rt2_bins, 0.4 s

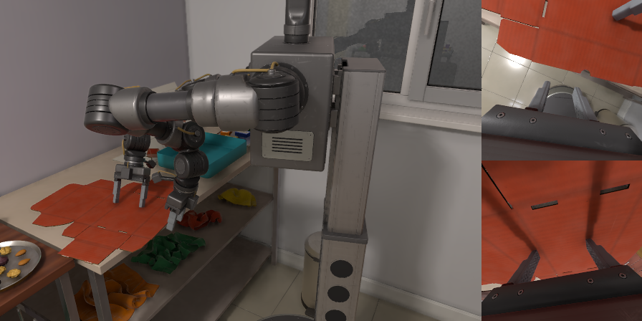R 582 -11 18, 4 43 -90, -100 10 0, 90. L 376 90 30, 32 -3 -95, -11 -99 0, 44. Base. Camera -33 982 649, 20 -89 -40, -98 -22 -1

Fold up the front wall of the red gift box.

0 127 128 128 128 128 128 45 130 128 127 128 128 128 152 128 128 128
